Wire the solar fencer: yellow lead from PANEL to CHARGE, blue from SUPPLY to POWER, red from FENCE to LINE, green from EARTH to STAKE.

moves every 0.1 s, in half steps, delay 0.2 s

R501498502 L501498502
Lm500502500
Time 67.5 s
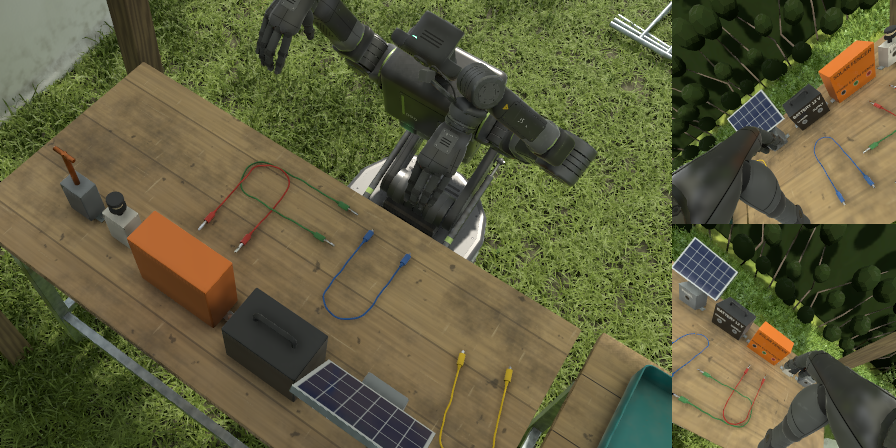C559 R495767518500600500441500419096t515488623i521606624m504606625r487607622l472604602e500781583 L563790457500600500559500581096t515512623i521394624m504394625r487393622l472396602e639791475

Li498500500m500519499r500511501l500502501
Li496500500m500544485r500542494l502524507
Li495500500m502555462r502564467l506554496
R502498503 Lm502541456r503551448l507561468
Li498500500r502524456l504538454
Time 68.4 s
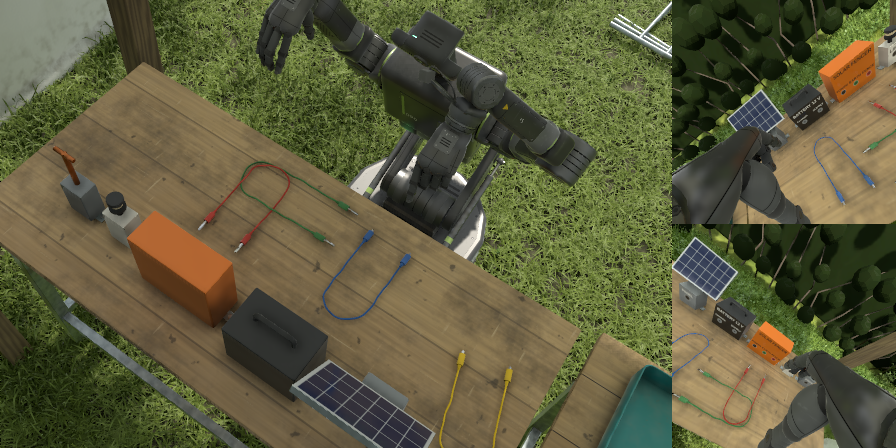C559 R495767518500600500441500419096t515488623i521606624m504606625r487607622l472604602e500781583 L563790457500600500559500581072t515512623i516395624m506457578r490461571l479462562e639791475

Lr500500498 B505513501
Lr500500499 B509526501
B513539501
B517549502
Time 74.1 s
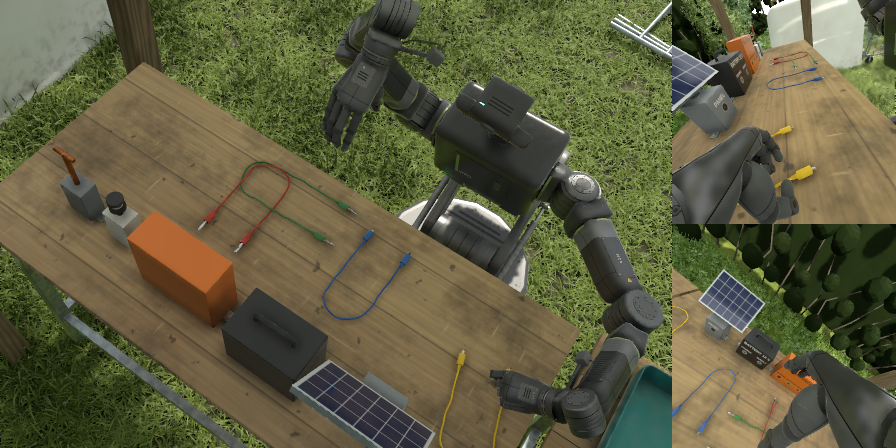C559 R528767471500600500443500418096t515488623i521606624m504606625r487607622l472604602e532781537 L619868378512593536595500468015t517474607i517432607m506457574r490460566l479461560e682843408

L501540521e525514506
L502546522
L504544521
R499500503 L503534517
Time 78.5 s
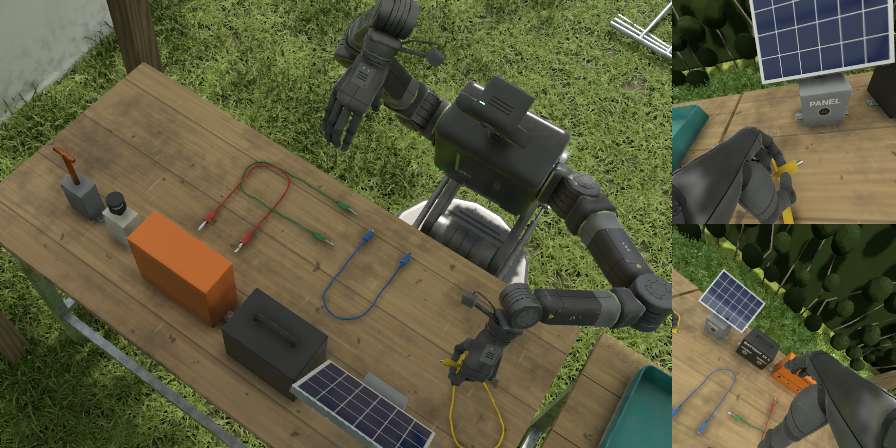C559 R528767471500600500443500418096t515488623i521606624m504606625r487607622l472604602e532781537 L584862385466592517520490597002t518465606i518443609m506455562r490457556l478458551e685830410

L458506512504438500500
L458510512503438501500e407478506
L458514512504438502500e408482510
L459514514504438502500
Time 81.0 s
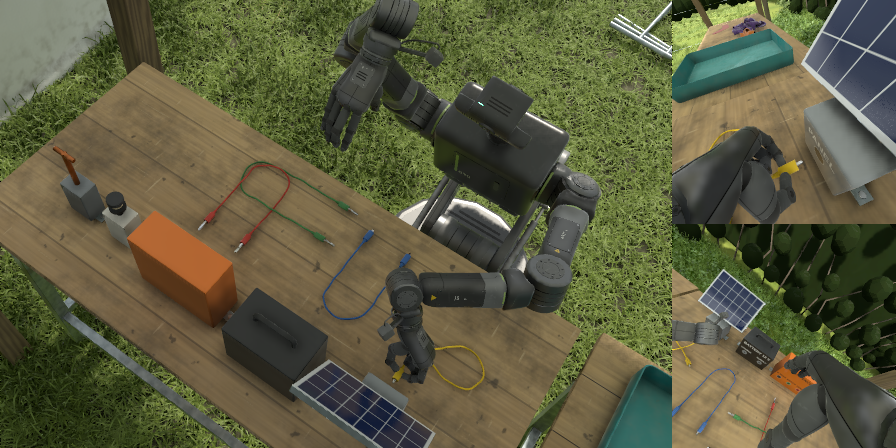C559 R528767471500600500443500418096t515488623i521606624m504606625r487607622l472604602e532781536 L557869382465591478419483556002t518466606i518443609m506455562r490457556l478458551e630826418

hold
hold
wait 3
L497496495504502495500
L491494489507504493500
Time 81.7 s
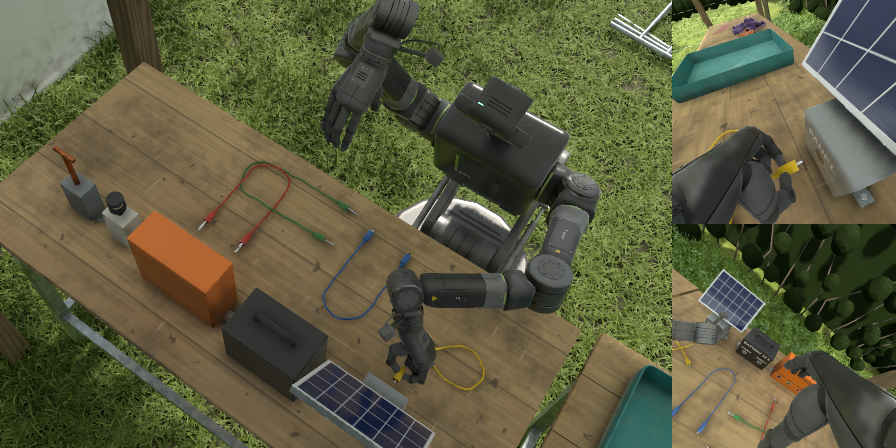C559 R528767471500600500443500418096t515488623i521606624m504606625r487607622l472604602e532781536 L557869382465591478419483556002t518466606i518443609m506455562r490457556l478458551e631826418

L489492486510504494500
L490492487510504494500
L494494490509504495500
L496496493507504496500
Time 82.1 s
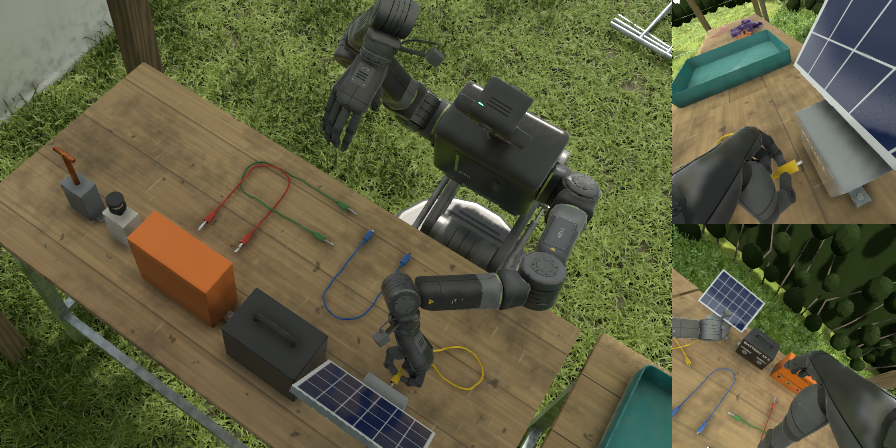C559 R528767471500600500443500418096t515488623i521606624m504606625r487607622l472604602e532781536 L555868380468593483420483557002t518466606i518443609m506455562r490457556l478458551e627826420

L497496492
L495498491
L494498490
L495498491
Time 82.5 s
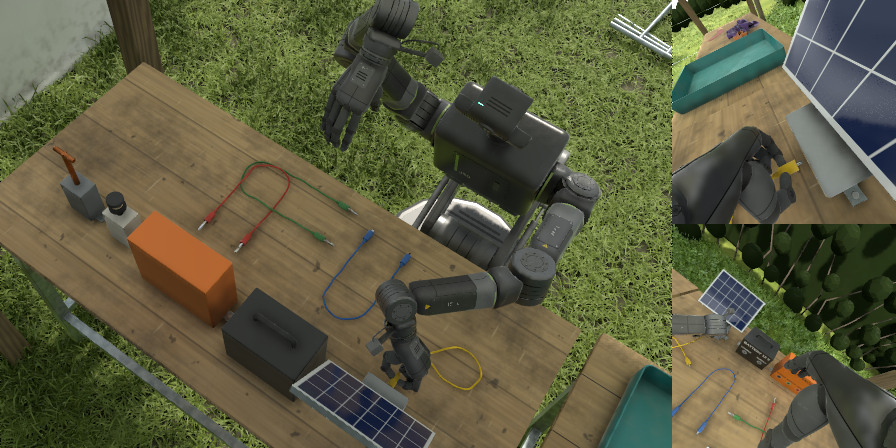C559 R528767471500600500443500418096t515488623i521606624m504606625r487607622l472604602e532781536 L554868378471595489421483558002t518466606i518443609m506455562r490457556l478458551e622827423

L495498491
L492496491498500501500
L489496490
L488496488
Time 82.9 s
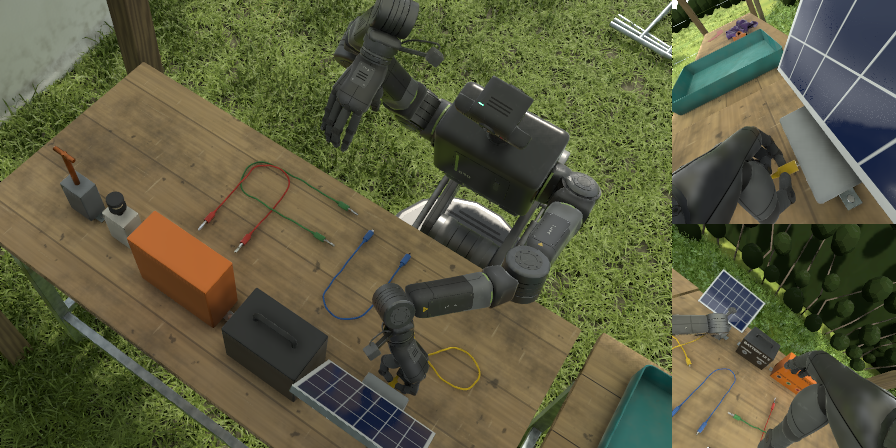C559 R528767471500600500443500418096t515488623i521606624m504606625r487607622l472604602e532781536 L553868376471595489420483558002t517465606i518443609m506455562r490457556l478458551e620828424

L487498487
L486498485
hold
L491496494
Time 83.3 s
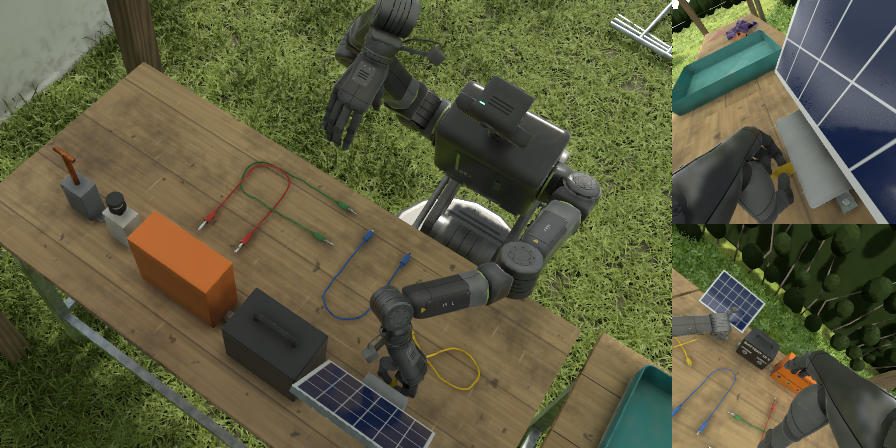C559 R528767471500600500443500418096t515488623i521606624m504606625r487607622l472604602e532781536 L552868374472595489420483557002t515465606i518442609m506455562r490457556l478458551e615829427

hold
hold
hold
L496496498
L500496500
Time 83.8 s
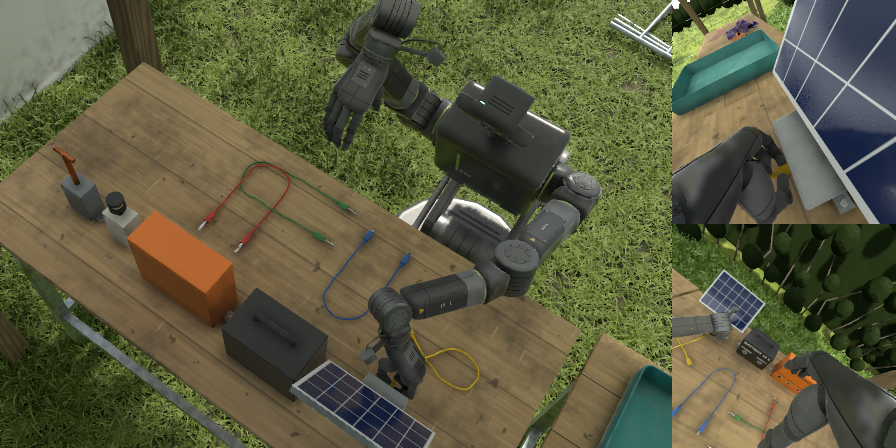C559 R529767471500600500443500418096t515488623i521606624m504606625r487607622l472604602e532781536 L551868374471595488420483557001t514465606i518442609m506455562r490457556l478458551e615829428

L505496504e512488493
L507496507
hold
Lt504482489i505519487
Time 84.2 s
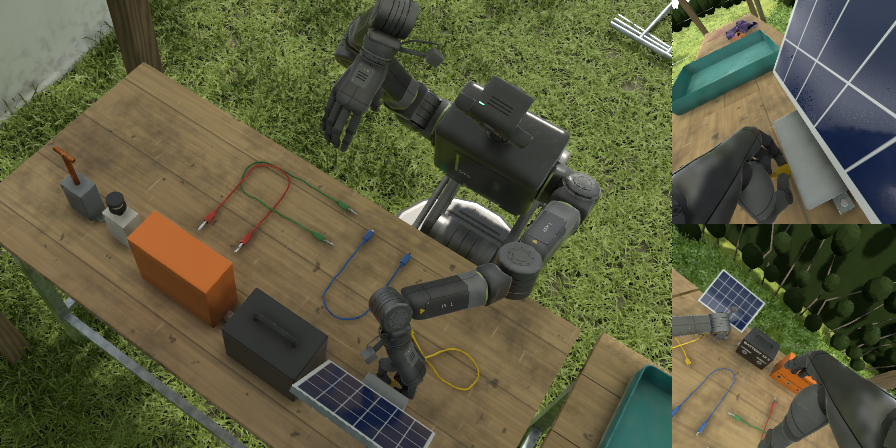C559 R528767471500600500443500418096t515488623i521606624m504606625r487607622l472604602e532781536 L551868374471595488420483558002t515465606i518442609m506455562r490457556l478458551e617828426

Lt501493497i502507496
L502496503t499500500i500499500
L501496502t499501500
L501498502t499502500i499499500
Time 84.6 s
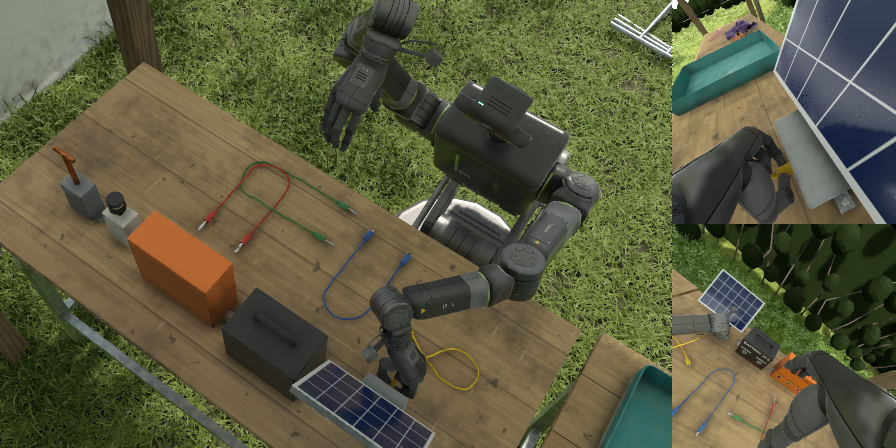C559 R528767471500600500443500418096t515488623i521606624m504606625r487607622l472604602e532781537 L552868375471595488420483558002t516465606i518442609m506455562r490457556l478458551e618827426

Lt500503500i500499500
Lt500506501i499494499m500501502r500501501l500501501
Lt501509500i499489498m500502506r500501502
Lt501505500i499491498m500502507r500502506l500501504
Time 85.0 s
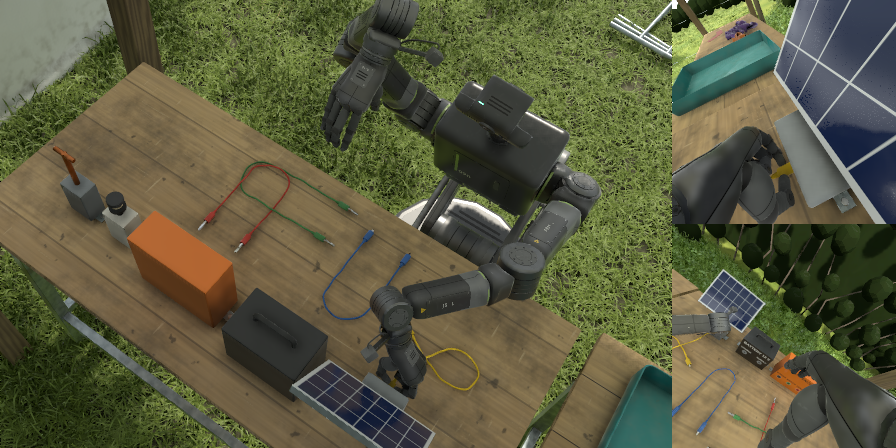C559 R528767471500600500443500418096t515488623i521606624m504606625r487607622l472604602e532781537 L552868375471595488420483558005t515468606i518440610m506455562r490457556l478458551e618827426

Li500496499m500501507r500501504l501501504
L507492503t501499500i500501500m500500506r500502507l501501506
L510482505t501500500
L519466512r500501504l500501504
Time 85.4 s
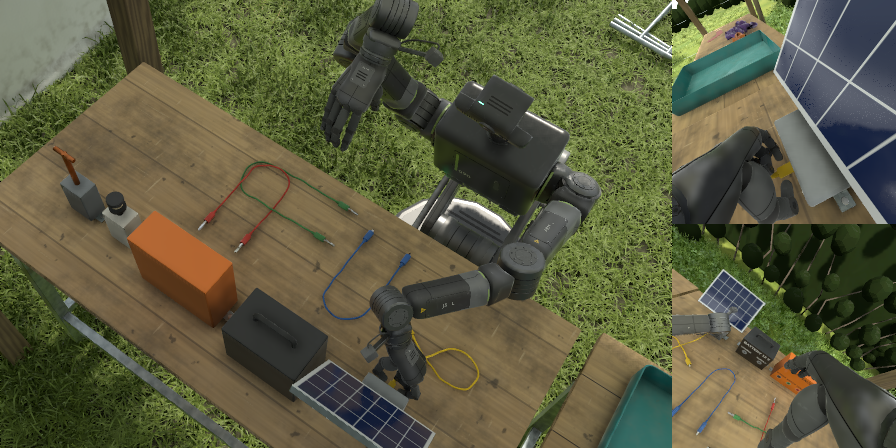C559 R528767471500600500443500418096t515488623i521606624m504606625r487607622l472604602e532781537 L552868375471595488420483558016t516475607i517430608m506457570r490459560l478460554e618827426

L528448518500502500500m500500501l500500502
L542440526500512500500
L559444534497528499500
L574450539497542499500e618462455
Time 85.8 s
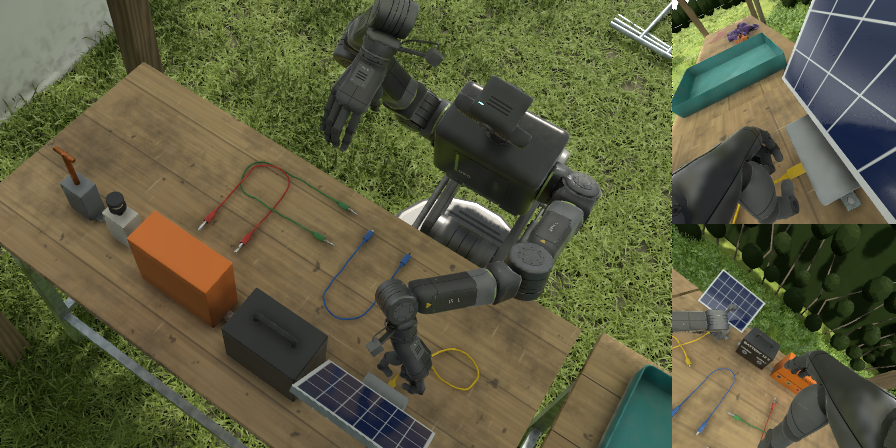C559 R528767471500600500443500418096t515488623i521606624m504606625r487607622l472604602e532781537 L554862377471595488421483558015t517474607i517432608m506457573r490460565l478461559e622823424

L581460539496552500500e627470462
L581466532496556500500
L583474520494560499500
L582474503496560500500
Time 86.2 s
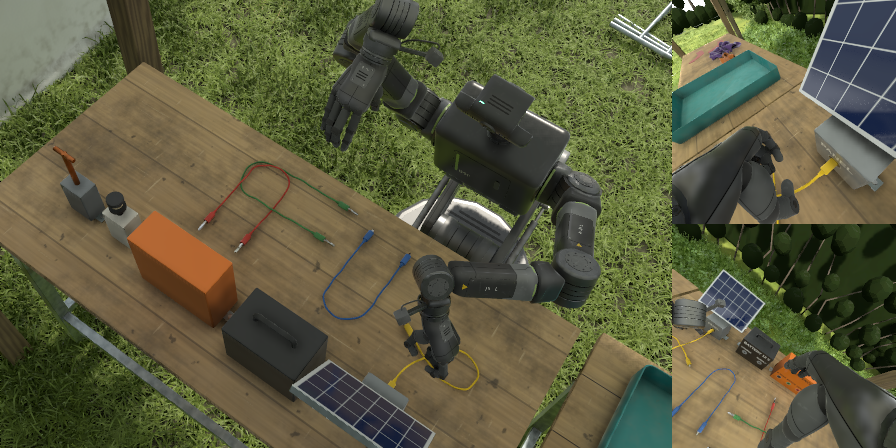C559 R528767471500600500443500418096t515488623i521606624m504606625r487607622l472604602e532780537 L567852384469595493438485577015t517474607i517432608m506457574r490460565l479461559e644816416

L583476489496560500500
L583480475494560501500
L586482464495560503500e615532504
L586482456495560503500
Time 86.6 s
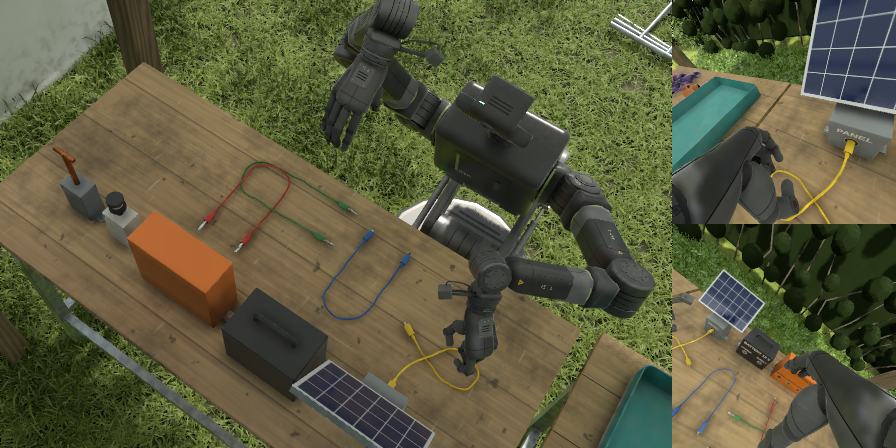C559 R528767471500600500443500418096t515488623i521606624m504606625r487607622l472604602e532781537 L584847386468595503475488596015t517475607i517432608m506457574r490460565l479461559e670818412

L585482455496560505500
L582482454496560505500
L582484454496560505500
L580482455496560505500
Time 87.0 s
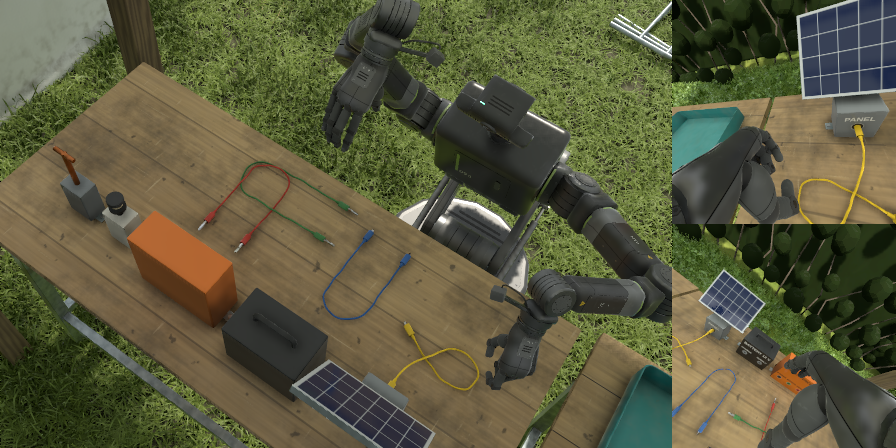C559 R528767471500600500443500418096t515488623i521606624m504606625r487607622l472604602e532781537 L603843377469594515522492597015t517475607i517432608m506457574r490460565l479461559e696828415

L583482456496560505500
L581482457496560505500
L581482457496560505500e491500494
L574484459499558506500e472492489
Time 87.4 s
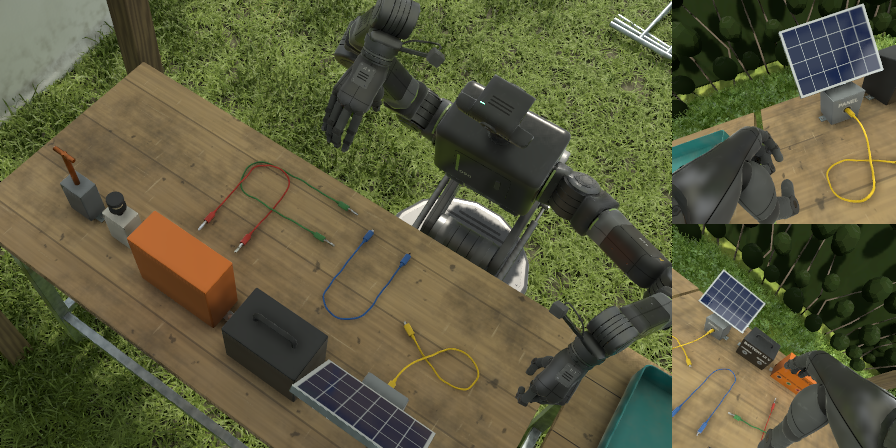C559 R528767471500600500443500418096t515488623i521606624m504606625r487607622l472604602e532781537 L618841368473593523556495583015t517475607i517432608m506457574r490460565l479461559e702832416

L563484466499550506500e460484485
L553488472498540504500
L538488481498528501500
L523492491500518500500
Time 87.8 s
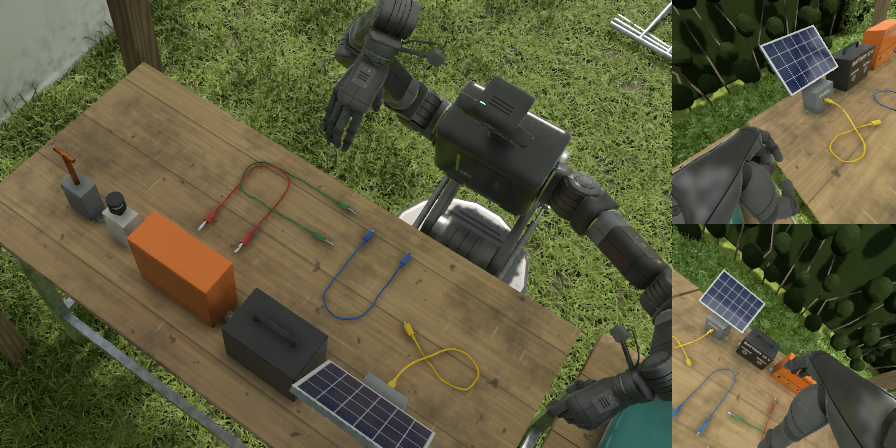C559 R528767471500600500443500418096t515488623i521606624m504606625r487607622l472604602e532781537 L634838360480593532583499556015t517475607i517432608m506457574r490460565l479461559e698831415

hold
L503498501
hold
hold
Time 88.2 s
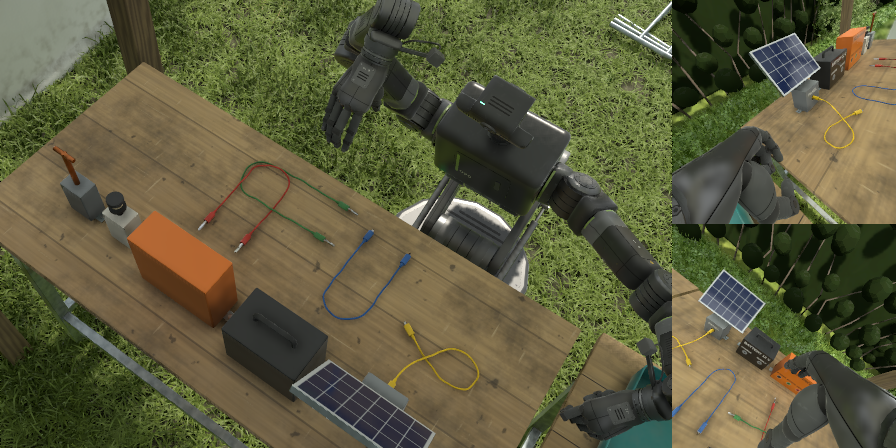C559 R528767471500600500443500418096t515488623i521606624m504606625r487607622l472604602e532781537 L639837357484592534590500543015t517475607i517432608m506457574r490460565l479461559e692829413

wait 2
L498496504
L496496505
hold
L499498506
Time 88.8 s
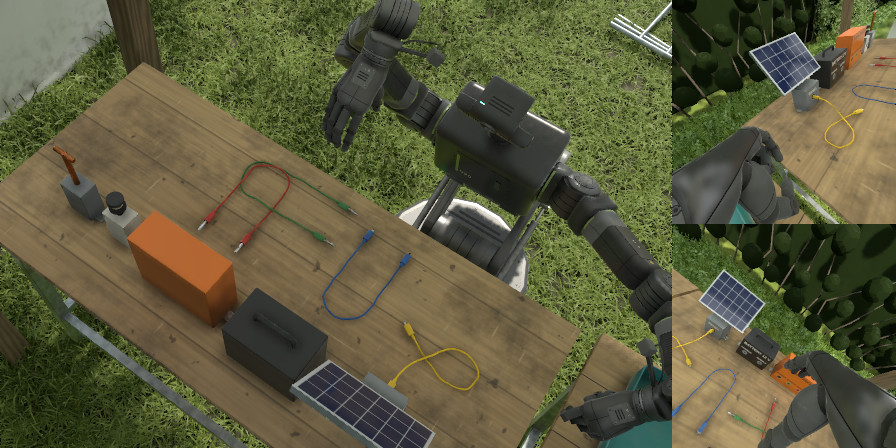C559 R528767471500600500443500418096t515488623i521606624m504606625r487607622l472604602e532781537 L639837357484593534590500543015t517475607i517432608m506457574r490460565l479461559e692829413

hold
hold
hold
B500496500
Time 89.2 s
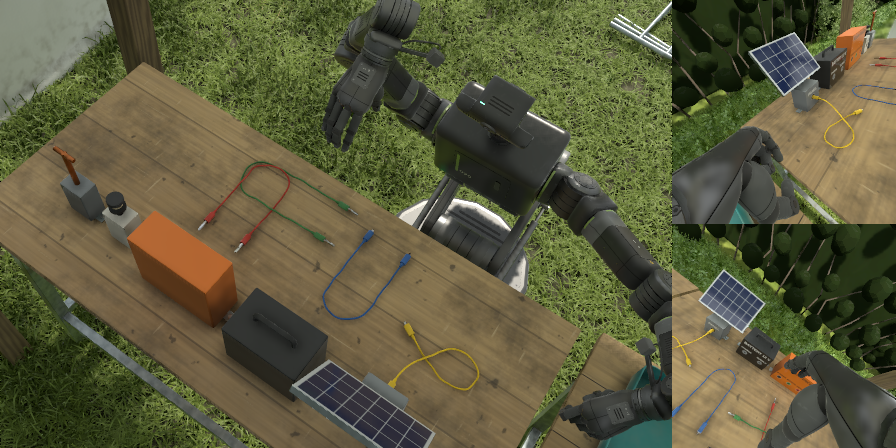C559 R528767471500600500443500418096t515488623i521606624m504606625r487607622l472604602e532781537 L639837357484593534590500543015t517475607i517432608m506457574r490460565l479461559e692829413

B500488500
B501477501
B501466501
B501457501
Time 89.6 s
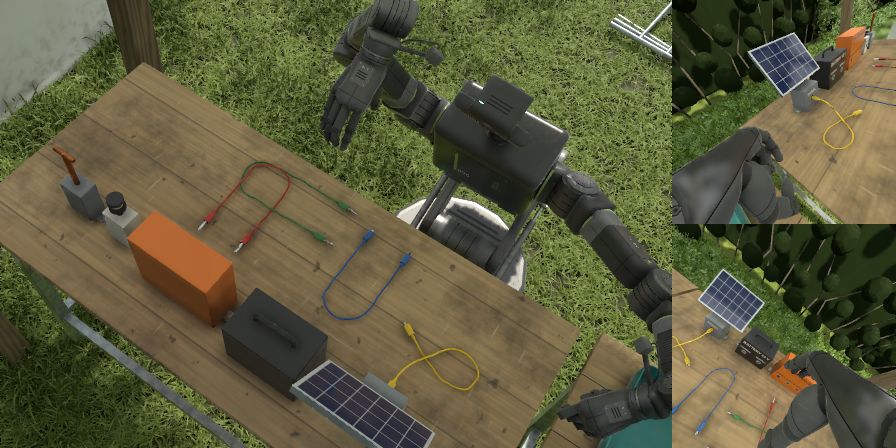C559 R527767472500600500443500418096t515488623i521606624m504606625r487607622l472604602e530781538 L637837359484592535590500543015t517475607i517432608m506457574r490460565l479461559e690829414

B501449501
B501442501
B501438501
B502436501
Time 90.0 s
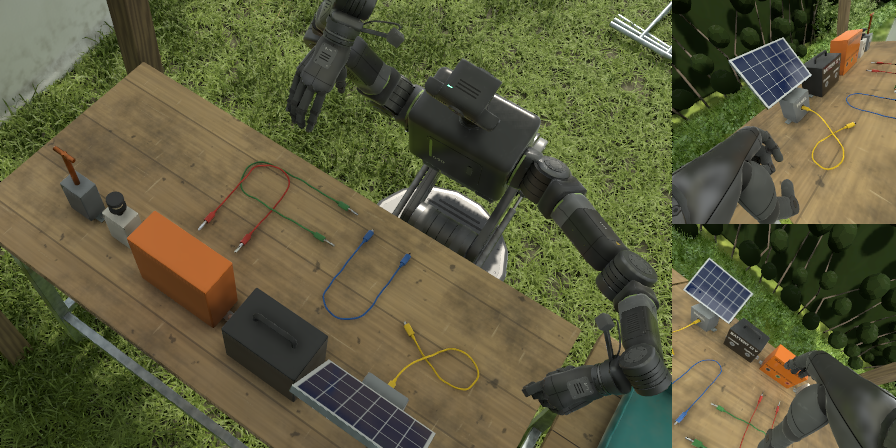C559 R509767484500600500443500418096t515488623i521606624m504606625r487607622l472604602e514781548 L620837370484593534590500543015t517475607i517432608m506457574r490460565l479461559e676829424

B502434502
B501435502
B501438501
B501443501
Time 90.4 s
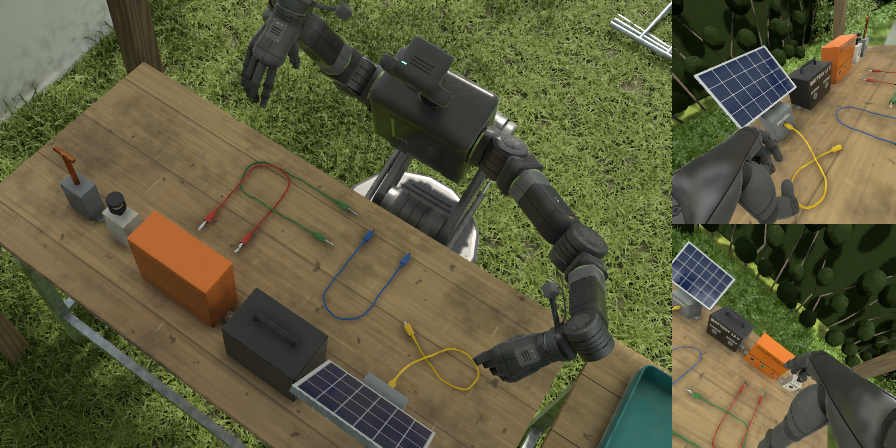C559 R485767499500600500443500418096t515488623i521606624m504606625r487607622l472604602e491781563 L597837386484593534590500544015t517475607i517432608m506457574r490460565l479461559e653829440

B501448501
B501458501
B501467501
B501476501
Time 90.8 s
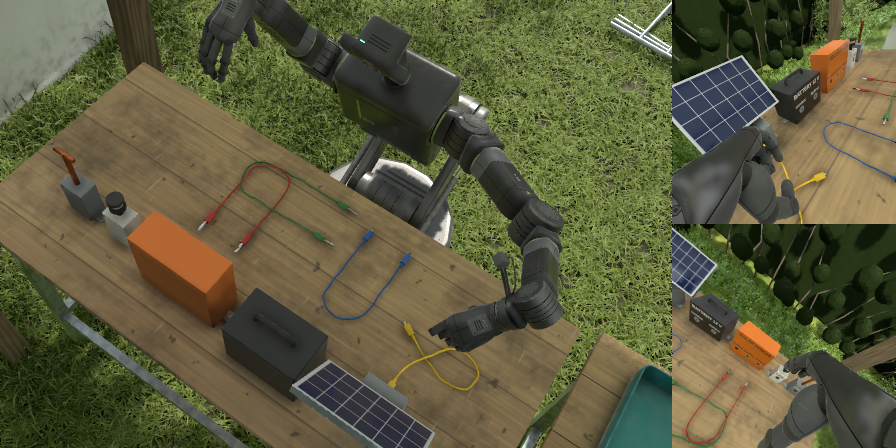C559 R465767513500600500444500417096t515488623i521606624m504606625r487607622l472604602e470781576 L577837400484593534590499544015t517475607i517432608m506457574r490460565l479461559e632829455

B501487500
hold
hold
hold
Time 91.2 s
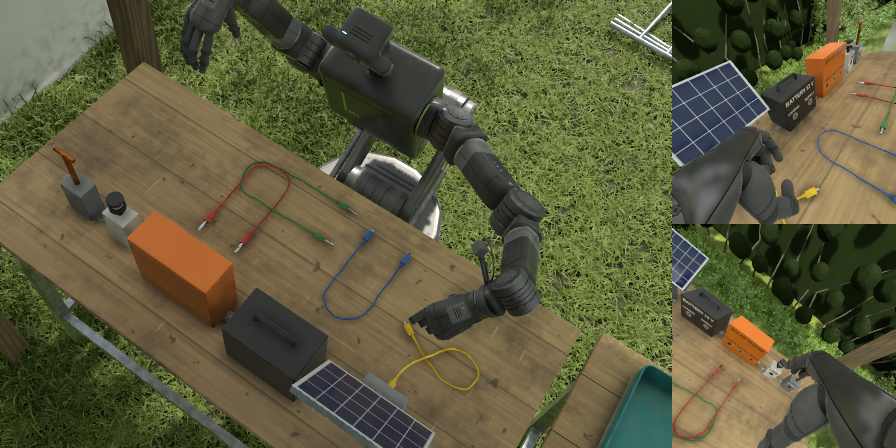C559 R457767517500600500444500417096t515488623i521606624m504606625r487607622l472604602e461781582 L569837405484593534590499544015t517475607i517432608m506457574r490460565l479461559e622829461

hold
hold
L496506505
L498522504
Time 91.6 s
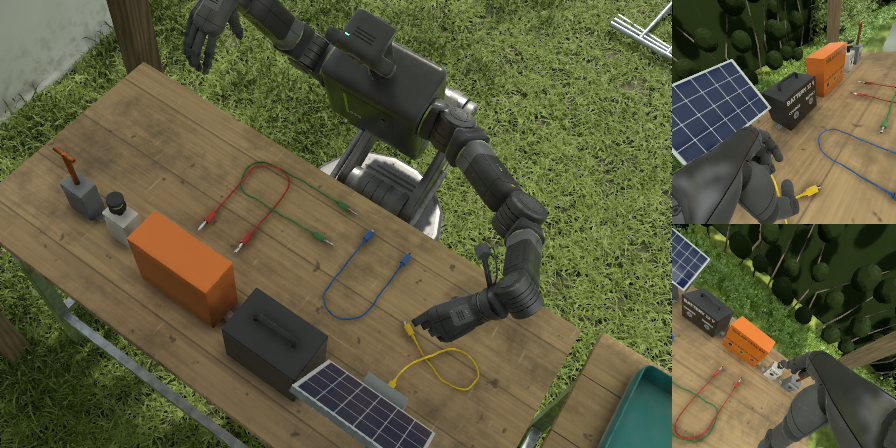C559 R458767516500600500444500417096t515488623i521606624m504606625r487607622l472604602e461781582 L570837404483593534590500544015t517475607i517432608m506457574r490460565l479461559e623829460

L498544504
L496558505
L493576507
L491586508
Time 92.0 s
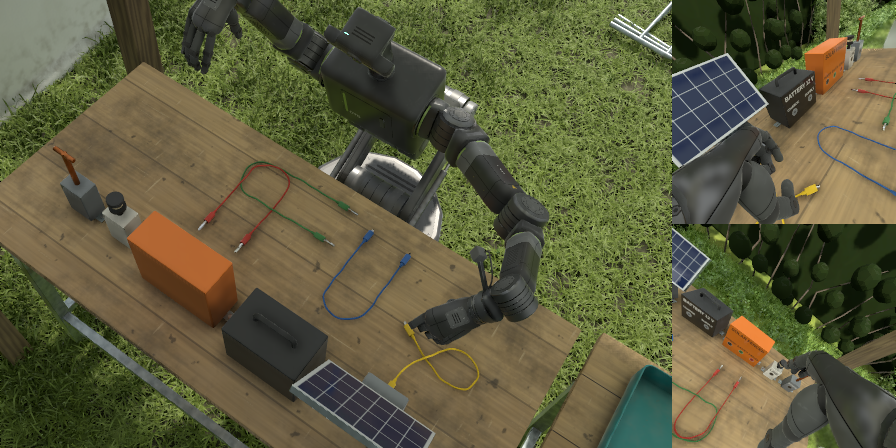C559 R458767516500600500444500417096t515488623i521606624m504606625r487607622l472604602e461781582 L570843404484593534590500544015t517475607i517432608m506457574r490460565l479461559e625832461

L493584507498502501500
L494570506e520528506
L496550505e516512507
L497532507e509510504
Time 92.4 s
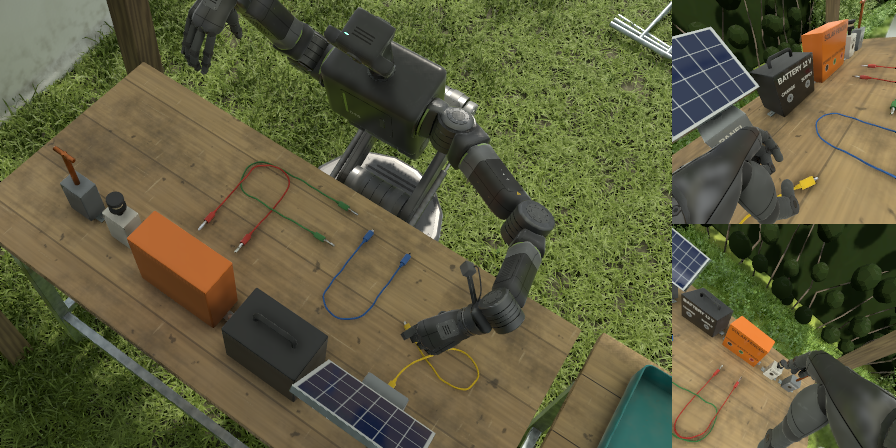C559 R458767516500600500444500417096t515488623i521606624m504606625r487607622l472604602e461781582 L568860405484593534590500543015t517475607i517432608m506457574r490460565l479461559e631841462

L499514506
hold
hold
hold
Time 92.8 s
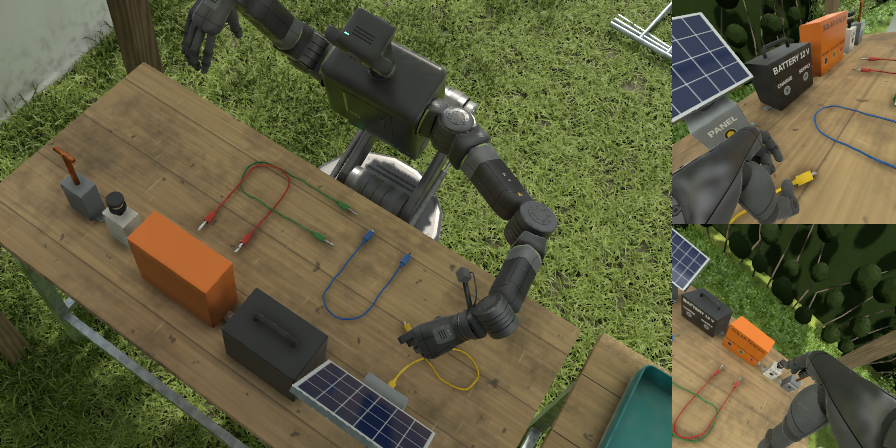C559 R458767517500600500444500417096t515488623i521606624m504606625r487607622l472604602e461781582 L568867406484593534590500543015t517475607i517432608m506457574r490460565l479461559e634843463

hold
hold
L500496500
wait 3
L499506506
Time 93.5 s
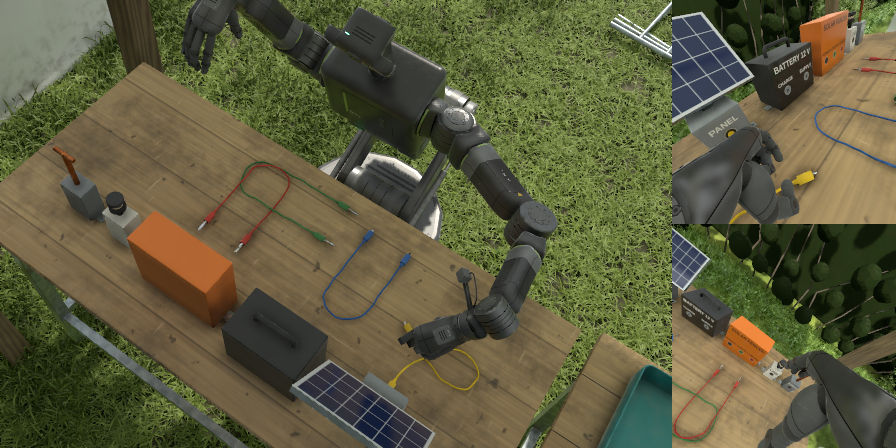C559 R458767516500600500444500417096t515488623i521606624m504606625r487607622l472604602e461781582 L568867405484593534590500543015t517475607i517432608m506457574r490460565l479461559e634843463

L499516510
L497530514
L496538517
L493544519
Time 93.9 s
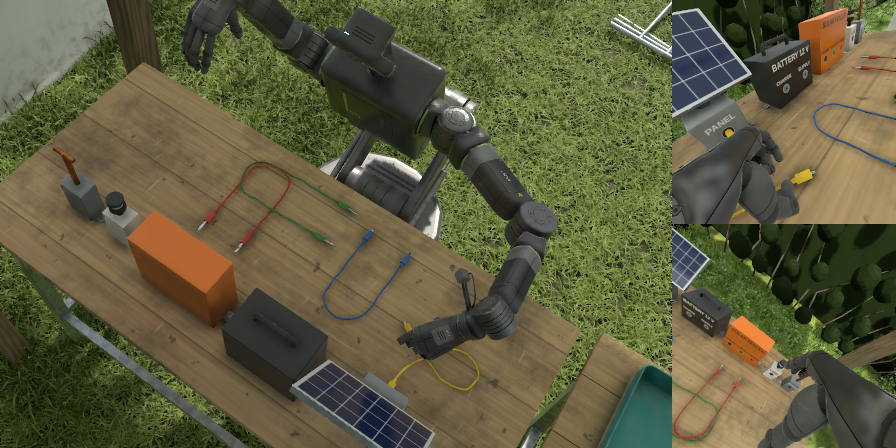C559 R458767516500600500444500417096t515488623i521606624m504606625r487607622l472604602e461781582 L568869406484593534590500543015t517475607i517432608m506457574r490460565l479461559e634844463

L493544519
L494536518
L496522512
L497508507
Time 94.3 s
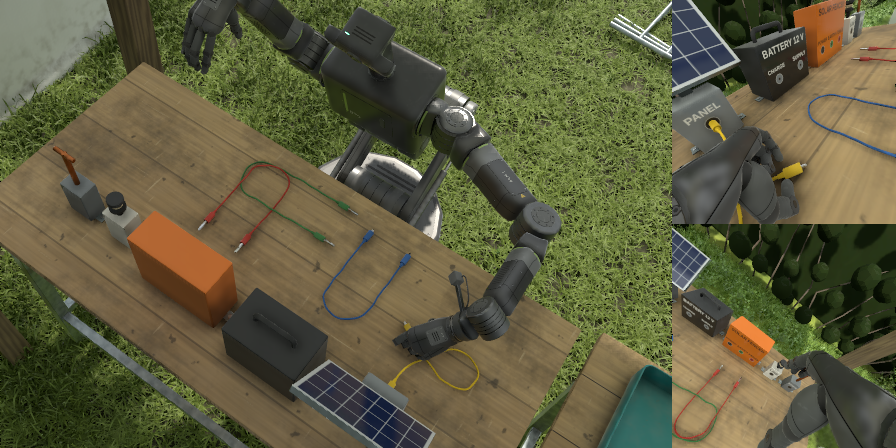C559 R458767516500600500444500417096t515488623i521606624m504606625r487607622l472604602e461781582 L566879410484593534590500543015t517475607i517432608m506457574r490460565l479461559e639848465

hold
hold
hold
L500496504t500497500i500503500
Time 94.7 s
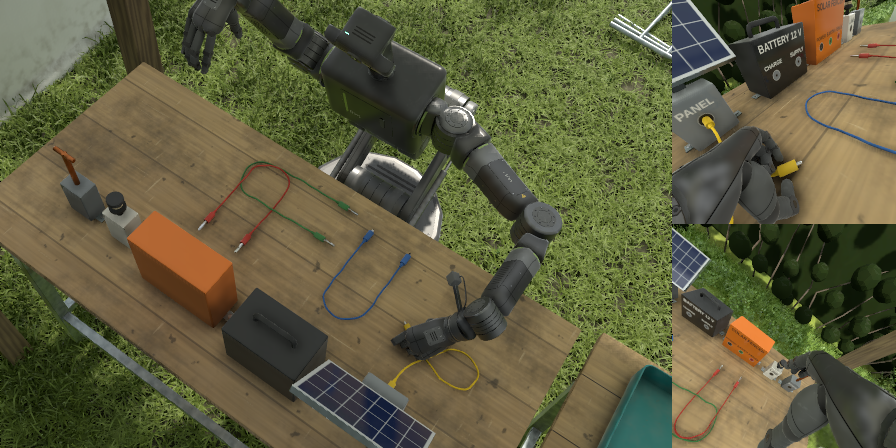C559 R458767516500600500444500417096t515488623i521606624m504606625r487607622l472604602e461781582 L566881410484593534590500543015t517474606i517432608m506457574r490460565l479461559e639849466

L499494506t500495500i500505500
Li501505500
L499496503500500500500i501505500
L499496503t500498500i500505500
Li500505500
